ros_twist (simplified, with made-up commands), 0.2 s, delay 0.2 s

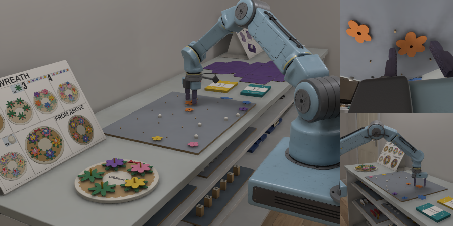R 607 -304 30, 0 1 -100, 79 -61 -1, 58. Base. Camera -142 1138 563, 48 -81 -34, -86 -51 -3

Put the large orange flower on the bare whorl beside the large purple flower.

twist: {linear: {x: 0.008, y: -0.008, z: -0.003}, angular: {x: 0.00, y: 0.00, z: 0.00}}
gripper: {position: 0.058}
cmd_vel: {linear: {x: 0.000, y: 0.000}, angular: {z: 0.00}}
